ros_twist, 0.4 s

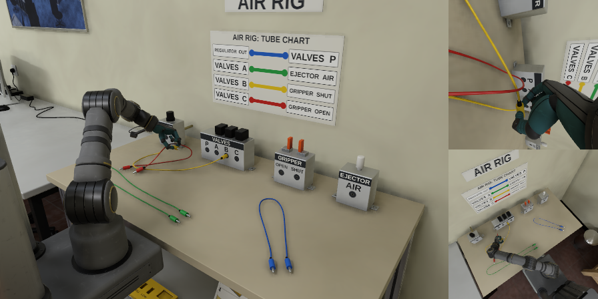R 530 203 93, -5 -65 -75, 100 -7 0, 4, tips 13 26 92, 16 47 93, 6 38 52. Base. Camera -294 -699 602, 71 58 -40, 62 -78 -3

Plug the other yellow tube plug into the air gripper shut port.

twist: {linear: {x: 0.000, y: 0.001, z: 0.000}, angular: {x: 0.00, y: 0.00, z: 0.00}}
gripper: {position: 0.000}
thumb: {thumb_x: 0.000, thumb_y: 0.000, thumb_z: 0.000}
index: {index_x: 0.000, index_y: 0.000, index_z: 0.000}
middle: {middle_x: 0.000, middle_y: 0.000, middle_z: 0.000}
cmd_vel: {linear: {x: 0.000, y: -0.043}, angular: {z: 0.000}}
